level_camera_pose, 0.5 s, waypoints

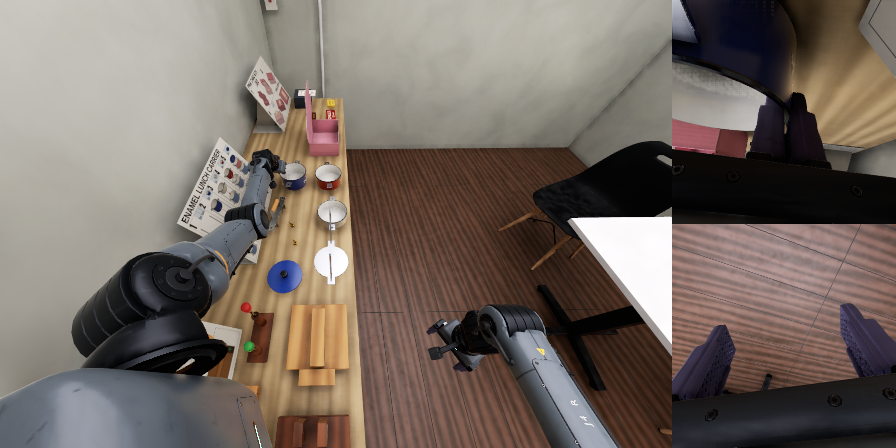R 315 734 92, 0 100 0, -50 0 87, 94. L -261 717 833, 8 79 61, -99 0 14, 8. Base. Head 60 54. Camera 778, 0 81 59, 100 0 0
R579683273500600500450500587094 L435679458508579561401500514008 B500500500 E500500

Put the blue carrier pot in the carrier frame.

L424635437488579560402500480000
